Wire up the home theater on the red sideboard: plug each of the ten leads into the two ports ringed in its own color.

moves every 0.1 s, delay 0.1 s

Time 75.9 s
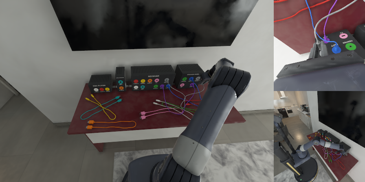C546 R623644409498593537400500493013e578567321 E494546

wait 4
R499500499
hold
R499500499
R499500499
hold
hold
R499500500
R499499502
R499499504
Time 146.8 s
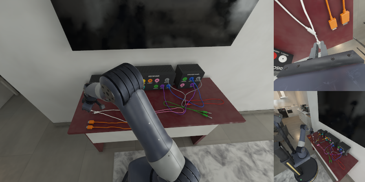C546 R420653356464593508478500402011e494551303 E494546

R527452512500517500500
R535460515500518500500
R543469517500520500500
R549479518500521500500
R551487519500521500500
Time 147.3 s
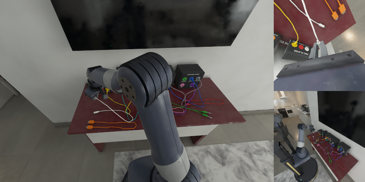C546 R439631364468593520446500416011e509541295 E494546

R553493519500521499500
R554498519500521499500
R554501519500522500500
R554505520500522500500
R553510520500521499500
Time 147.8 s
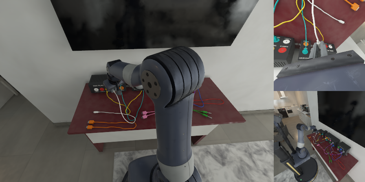C546 R467629375479593531417500444011e518537293 E494546

R551517521500521499500
R547524521500520500500
R539533521501518500500
R533543521500517499500
R525548522500515499500
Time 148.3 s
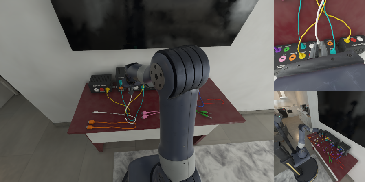C546 R492642386492593536402500479011e521541303 E494546

R520547524500512500500
R512534527501506500500
R504519529501502500500
R500508521
R500503512
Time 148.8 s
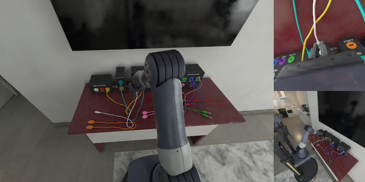C546 R499659401498593537400500493011e519552319 E494546

R500500506
hold
R500500500
hold
hold
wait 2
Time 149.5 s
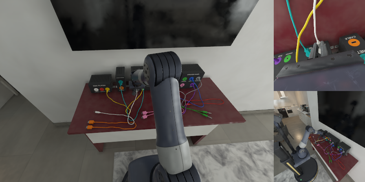C546 R499660403498593537400500493011e519553320 E494546

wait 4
R500501501
R500501503
R500500505
R501500505
R501500505
R500500505
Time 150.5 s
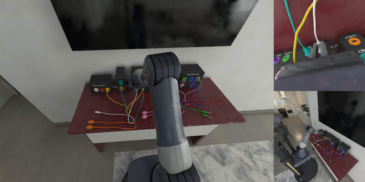C546 R498660405498593537400500493011e518554321 E494546

R500500506
R500500507
R500500508
R500500508
R500500509
